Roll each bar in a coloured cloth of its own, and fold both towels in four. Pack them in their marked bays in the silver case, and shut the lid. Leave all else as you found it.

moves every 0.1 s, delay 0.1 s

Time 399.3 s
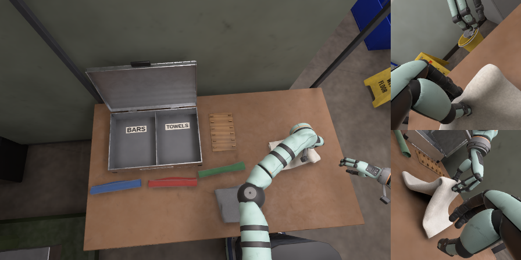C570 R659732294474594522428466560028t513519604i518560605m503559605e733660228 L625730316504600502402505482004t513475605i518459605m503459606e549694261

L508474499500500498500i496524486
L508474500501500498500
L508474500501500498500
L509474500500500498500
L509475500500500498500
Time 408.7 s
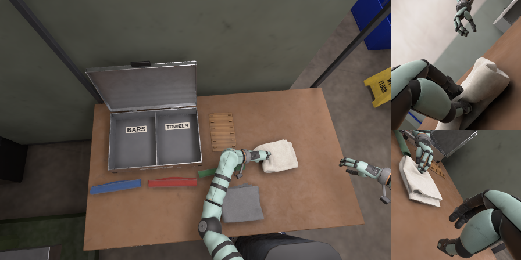C570 R659732294474594522428466560028t513519604i518560605m503559605e733660228 L584752309559580512422560486004t513473605i519457606m503457607e517731234

Lt500523500i498478498m500477497
Lt500516500i499485498m500489497
Lt500506500i499493499m500497498
L499498499t500502500
hold
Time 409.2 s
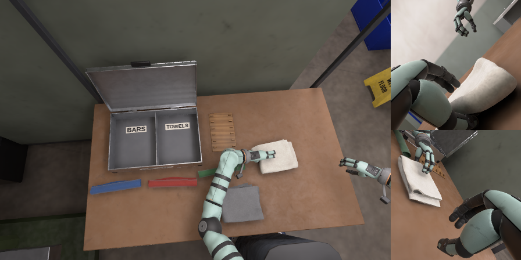C570 R659732294474594522428466560028t513519604i518560605m503559605e733660228 L584752309559580512422561486050t513491604i518429605m503428605e517731234

Li500501500
hold
hold
hold
hold
hold
hold
hold
Lt499502500
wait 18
L500499500
hold
hold
hold
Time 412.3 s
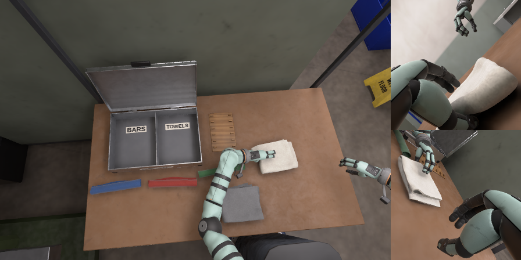C570 R659732294474594522428466560028t513519604i518560605m503559605e733660228 L584752309559580512422560486050t513492604i518430605m503429605e517731234

Lt500495500i500506500m500505500
L499499499
hold
L498499498t500496500i500505500m500505500
Lt500496500i500505500
Lt500496500m500504500
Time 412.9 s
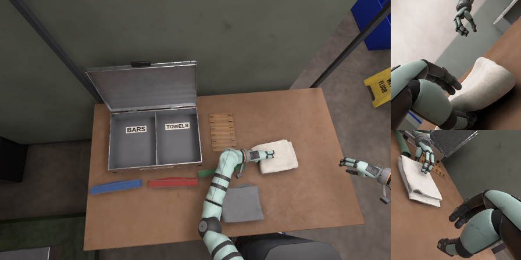C570 R659732294474594522428466560028t513519604i518560605m503559605e733660228 L584753309559580512422560486038t513487605i518437605m503435605e517731234

L498499499t500496500i500504500m500504500
Lt500496500i500504500m500504500
L498499499t500496500i500504500m500504500
Lt500496500i500504500m500504500
L498499498t500495500i500504500m500504500
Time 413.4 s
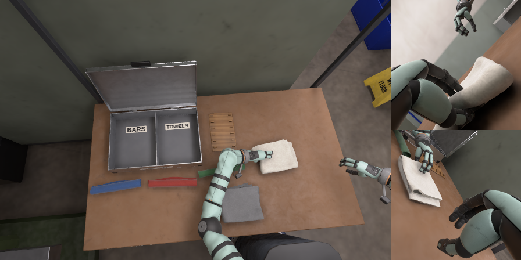C570 R659732294474594522428466560028t513519604i518560605m503559605e733660228 L583753309559580512422561486027t513481605i517443605m503441605e517731234

Lt500495500i500504500m500504500
Lt500495500i500504500m500504500
L498499499t500495500i500504500m500504500
Lt500495500i500505500m500504500
L498499498t500495500i500505500m500504500
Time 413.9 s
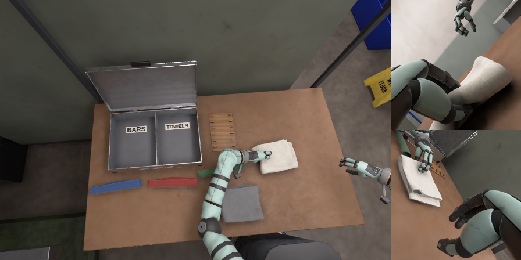C570 R659732294474594522428466560028t513519604i518560605m503559605e733660228 L583753309559580512422561486016t513476605i517448605m503446605e516731234

L498499498t500495500i500505500m500504500
Lt500494500i500506500m500505500
L499499499t500493499i500507499m500505500
Lt500492499i500508499m500506500
Lt500496499m500506500
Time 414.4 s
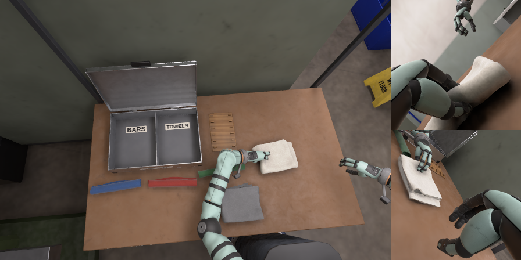C570 R659732294474594522428466560028t513519604i518560605m503559605e733660228 L582753309559580512422560486009t513473606i518452607m503450606e516731233

Li500504499m500507499
Lm500508498
Lm500508498
Lt500485496i499509497m501505497
Lt502472490i498517493m501508495
Lt504461482i497524487m501512492
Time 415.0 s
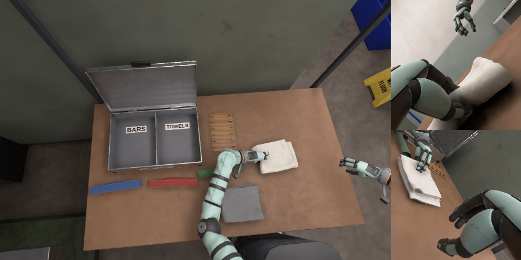C570 R659732294474594522428466560028t513519604i518560605m503559605e733660228 L582753309559580512422561486007t513476606i518456606m503456607e516731233

Lt505460480i497525486m501513492
hold
Lt504461480
hold
hold
L501495499500500501500
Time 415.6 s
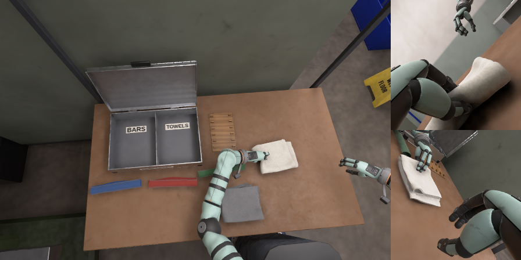C570 R659732294474594522428466560028t513519604i518560605m503559605e733660228 L582753309559580512422560486005t513473606i518456606m503456606e516731233

L503490500500500503500
L506483500499500505500
L509476500499499508500e492481512
L512470501498499510500e492474517
L514465502498499511500
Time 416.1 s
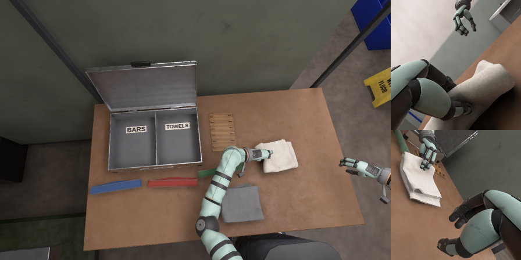C570 R659732294474594522428466560028t513519604i518560605m503559605e733660228 L584747309552584512417554485004t513473606i518456606m503456606e514726236

L513463502498498510500
L512463502497497510500
L511462503497495509500
L510462503498493508500
L510463503498492508500
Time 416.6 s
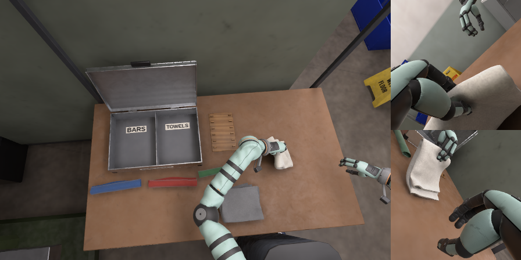C570 R659732294474594522428466560028t513519604i518560605m503559605e733660228 L591728311534594509409535478004t513474606i518457606m503457605e512708246

L509464503497492509500
L507465504497492509500
L503468504498492507500
L496473504499489504500
L489478505500486501500
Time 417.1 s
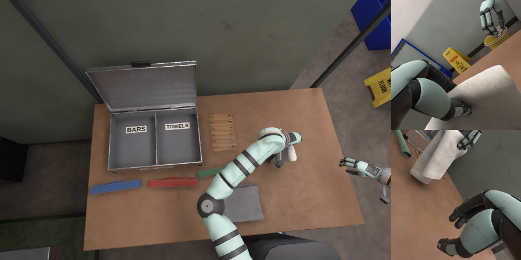C570 R659732294474594522428466560028t513519604i518560605m503559605e733660228 L595710314518598509409520462004t512474606i518457606m503457605e515689253

L484482506501485499500
L481484506501485499500
L480485507501485499500
L481485507501485499500
L481485506500485500500
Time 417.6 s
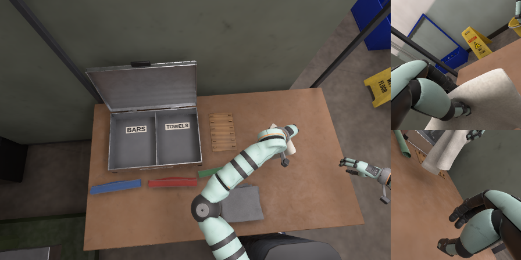C570 R659732294474594522428466560028t513519604i518560605m503559605e733660228 L588701317515598513422520441004t511474606i518457606m503457605e510681251

L481485506500485500500
L480485507501485499500
L480486507501485499500
L478488507502485499500
L476490508502485499500
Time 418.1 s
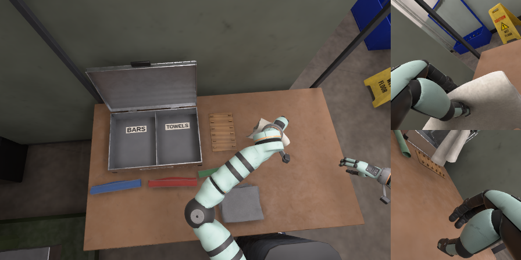C570 R659732294474594522428466560028t513519604i518560605m503559605e733660228 L577694322512598518442521421004t510474606i518457606m503456605e506675248

L473492509503485499500
L472494509504486500500
L471495509504486500500
L470495510504485499500
L470496510505485499500
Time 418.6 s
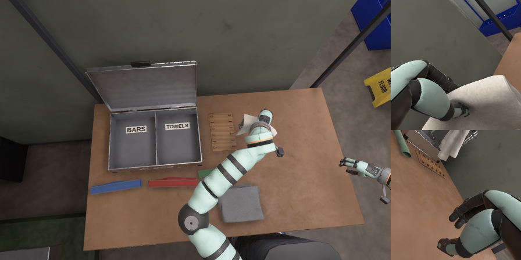C570 R659732294474594522428466560028t513519604i518560605m503559605e733660228 L561689328507596527469527409004t509474605i518458606m503456606e501673244

L470496510505485499500
L471495510504486499500
L472495509504486499500e498497498
L474496508504487499500
L478496507504489500500t510462481
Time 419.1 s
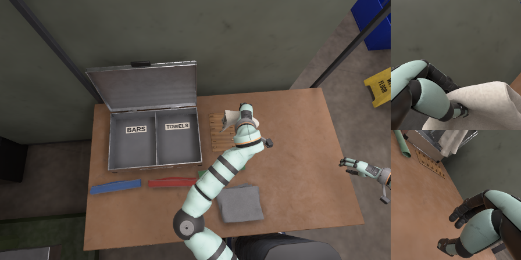C570 R659732294474594522428466560028t513519604i518560605m503559605e733660228 L545688335501594535496535406004t507473605i518458605m503455606e498672241

L485497504502492500500
L491497502501495500500
L496497501501498500500
L499498499
hold
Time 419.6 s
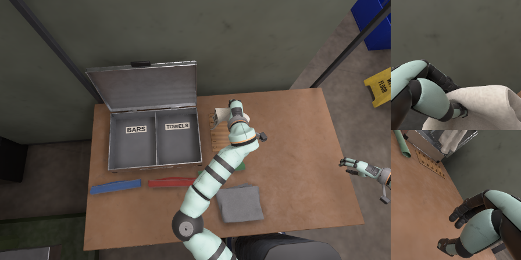C570 R659732294474594522428466560028t513519604i518560605m503559605e733660228 L537687338497592539508539408004t506473605i518458605m503455606e497672240

hold
hold
hold
hold
hold
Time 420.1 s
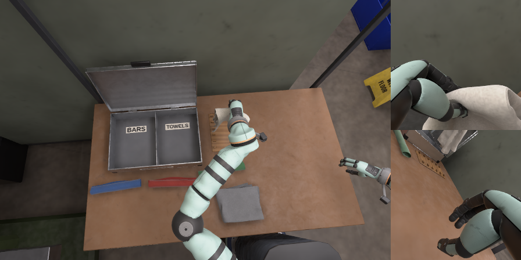C570 R659732294474594522428466560028t513519604i518560605m503559605e733660228 L537687338497592539508539408004t506473605i518458605m503455606e497672240

hold
hold
hold
hold
hold
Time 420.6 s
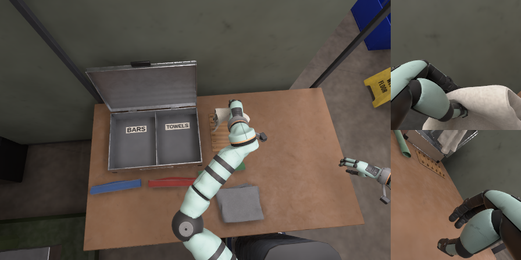C570 R659732294474594522428466560028t513519604i518560605m503559605e733660228 L537687338497592539508539408004t506473605i518458605m503455606e497672240

B501505500
B503515499
B505528499
B507540499
B509550498
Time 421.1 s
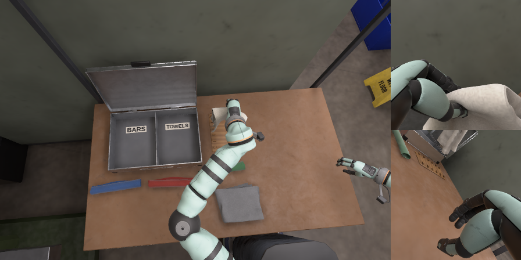C570 R654732294473594522428465561028t513519604i518560605m503559605e726660229 L533686338496592539508539408004t506473605i518458605m503455606e491672241

B510556498
B510558498
B510558497
B510554497
B509547498
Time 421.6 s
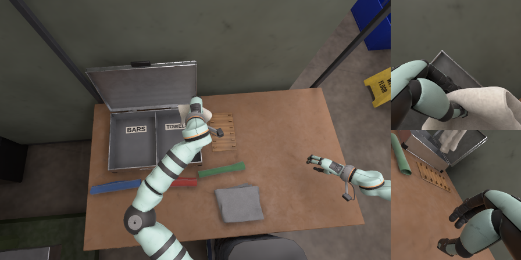C570 R622732296474594522429466561028t513519604i518560605m503559605e696660230 L501687342497592539507539408004t506473605i518458605m503455606e461672244

B507537499
B504525499
B502511500
hold
hold
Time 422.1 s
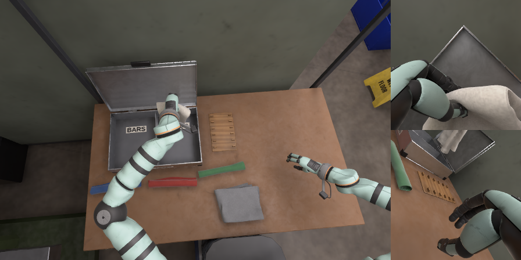C570 R604732298475594522429466562028t513519604i518560605m503559605e679660231 L483687344498592539507539408004t506473605i518458605m503455606e444672247

hold
hold
hold
hold
hold
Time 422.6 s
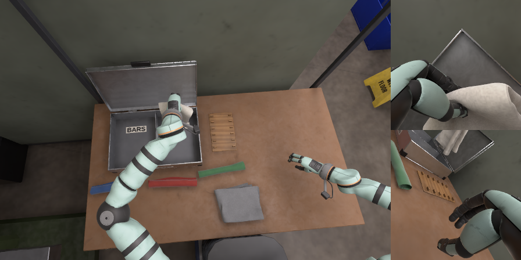C570 R606732298474594522429466562028t513519604i518560605m503559605e679660231 L485687344497592539507539408004t506473605i518458605m503455606e444672247

hold
hold
hold
hold
hold
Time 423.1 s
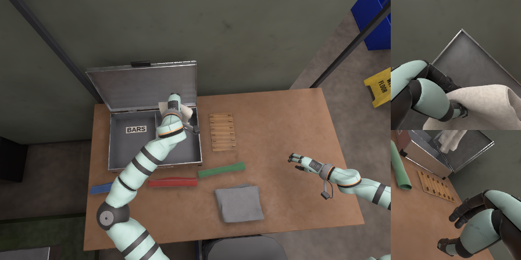C570 R606732298474594522429466562028t513519604i518560605m503559605e679660231 L485687344497592539507539408004t506473605i518458605m503455606e444672247

hold
hold
hold
hold
hold
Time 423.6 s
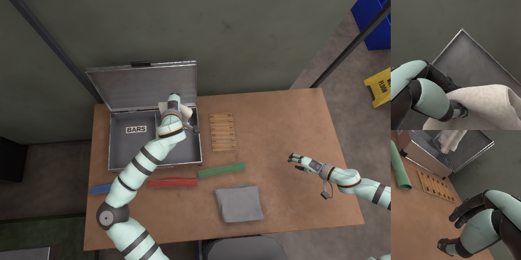C570 R606732298474594522429466562028t513519604i518560605m503559605e679660231 L485687344497592539507539408004t506473605i518458605m503455606e444672247

hold
hold
hold
hold
hold
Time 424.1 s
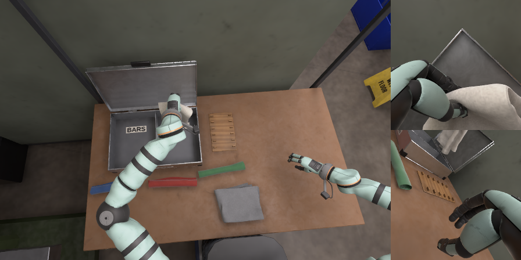C570 R606732298474594522429466562028t513519604i518560605m503559605e679660231 L485687344497592539507539408004t506473605i518458605m503455606e444672247

hold
hold
hold
hold
hold
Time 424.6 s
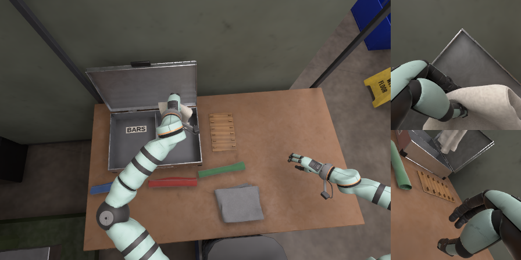C570 R606732298474594522429466562028t513519604i518560605m503559605e679660231 L485687344497592539507539408004t506473605i518458605m503455606e444672247

hold
hold
hold
hold
hold
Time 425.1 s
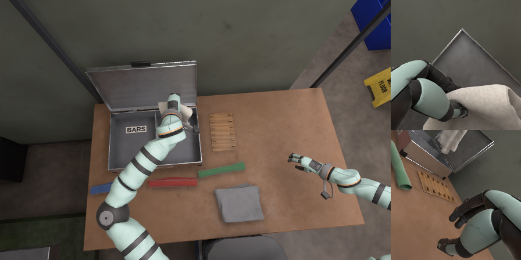C570 R606732298474594522429466562028t513519604i518560605m503559605e679660231 L485687344497592539507539408004t506473605i518458605m503455606e444672247

hold
hold
Li497523487
hold
hold
L499501500
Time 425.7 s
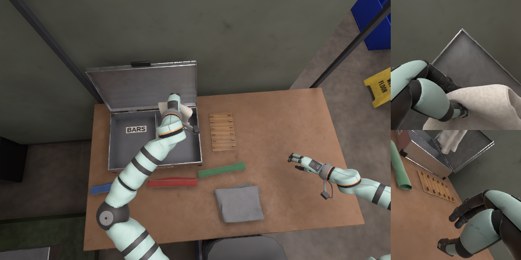C570 R606732298474594522429466562028t513519604i518560605m503559605e679660231 L485687344497592539507539408004t506473605i518458605m503455606e444672247

L498503501
L497508503501500500500
L496512506
L494516508501499500500
L494518508502499500500
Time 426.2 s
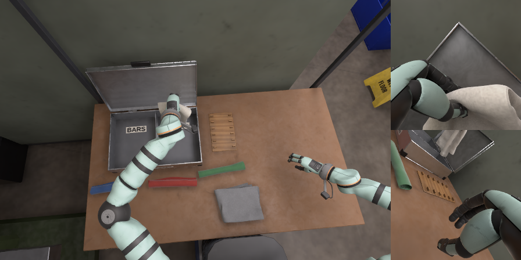C570 R606732298474594522429466562028t513519604i518560605m503559605e679660231 L483692346497592539507539408004t506473605i518458605m503455606e444674247

L494519509
L494519509502499500500
L494519508
L495519506
L497521503502500500500
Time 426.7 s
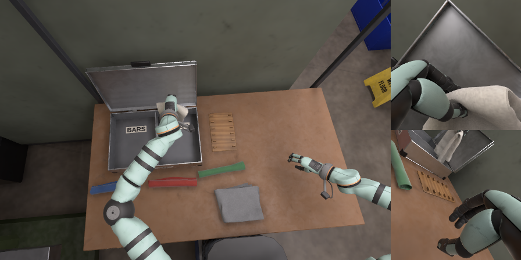C570 R606732298474594522429466562028t513519604i518560605m503559605e679660231 L480702352496591541508542409004t506473605i518458605m503455606e445681249

L498521501
L499522500
L500521498501500500500
L501518494
L501514489
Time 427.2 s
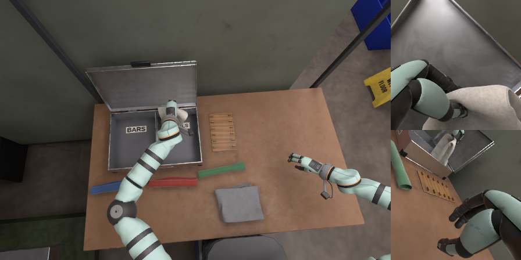C570 R606732298474594522429466562028t513519604i518560605m503559605e679660231 L480716353496590543508544410004t506473605i518458605m503455606e445688248

L501510482499500500500e492503492
L501507478e490499491
L501506476499500500500
L501506476498500500500
L502507477
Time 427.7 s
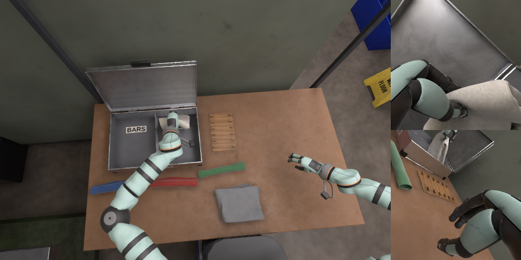C570 R606732298474594522429466562028t513519604i518560605m503559605e679660231 L480722342496590542508543410004t506473605i518458605m503455606e440690243

L502507478498500500500
L502509478
L502510478498500499500
L501511479497500499500
L501511480497500500500
